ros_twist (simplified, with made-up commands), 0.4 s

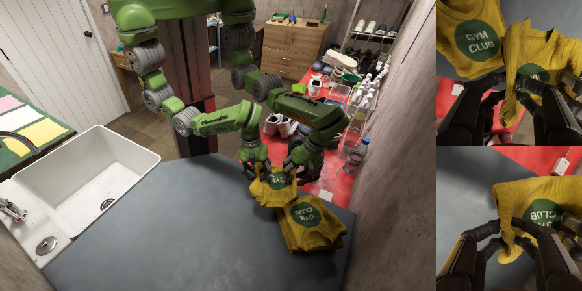R 540 22 1014, 18 12 -98, 57 80 20, 1, tips 19 -10 144, 18 7 143, -18 10 144, -18 -7 143. L 613 120 1015, -6 -22 -97, -60 -77 21, 1, tips 18 11 144, 18 -6 142, -18 -7 143, -18 10 144. Base. Camera 913 -289 1621, -66 29 -69, 44 90 -5

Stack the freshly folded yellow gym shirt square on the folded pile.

right_twist: {linear: {x: 0.098, y: 0.025, z: 0.005}, angular: {x: -0.05, y: -0.07, z: 0.25}}
right_gripper: {position: 0.000}
right_thumb: {thumb_x: 0.000, thumb_y: 0.000, thumb_z: 0.000}
right_index: {index_x: 0.000, index_y: 0.000, index_z: 0.000}
right_middle: {middle_x: 0.000, middle_y: 0.000, middle_z: 0.000}
right_ring: {ring_x: 0.000, ring_y: 0.000, ring_z: 0.000}
left_twist: {linear: {x: 0.074, y: 0.041, z: 0.006}, angular: {x: -0.05, y: -0.07, z: 0.26}}
left_gripper: {position: 0.000}
left_thumb: {thumb_x: 0.000, thumb_y: 0.000, thumb_z: 0.000}
left_index: {index_x: 0.000, index_y: 0.000, index_z: 0.000}
left_middle: {middle_x: 0.000, middle_y: 0.000, middle_z: 0.000}
left_ring: {ring_x: 0.000, ring_y: 0.000, ring_z: 0.000}
cmd_vel: {linear: {x: 0.000, y: 0.000}, angular: {z: 0.000}}
